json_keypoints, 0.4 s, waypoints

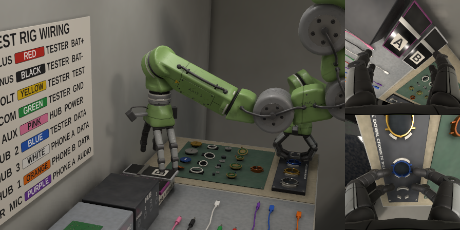R 266 -129 827, 0 0 -100, 93 37 0, 40, tips 18 -29 131, 18 28 131, -18 26 130, -18 -25 130. L 434 358 932, 1 0 -100, 88 -48 1, 126, tips 18 74 147, 18 -74 147, -18 -74 147, -18 74 147. Base. Camera -363 1279 1412, 61 -74 -29, -77 -64 2
{"right": {"points": [265.3, -128.8, 946.7, 237.5, -140.4, 826.6, 293.6, -118.0, 826.7], "thumb": [18.4, -28.6, 130.5], "index": [18.4, 27.7, 130.7], "middle": [-18.4, 26.0, 130.0], "ring": [-18.4, -25.2, 130.1]}, "left": {"points": [432.9, 358.0, 1052.3, 497.9, 322.5, 932.9, 369.7, 392.6, 931.7], "thumb": [18.4, 74.0, 146.6], "index": [18.4, -74.1, 146.5], "middle": [-18.4, -74.1, 146.5], "ring": [-18.4, 74.1, 146.5]}, "base": [0.0, 0.0, 0.000]}

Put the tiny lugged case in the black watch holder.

{"right": {"points": [271.4, -120.3, 957.2, 245.9, -130.9, 837.2, 297.2, -110.4, 837.2], "thumb": [18.4, -25.2, 130.4], "index": [18.4, 26.5, 130.5], "middle": [-18.4, 26.2, 129.9], "ring": [-18.4, -25.4, 130.8]}, "left": {"points": [434.6, 357.5, 1052.3, 498.1, 321.7, 932.2, 370.6, 393.1, 932.4]}, "base": [-0.3, -0.4, 0.000]}
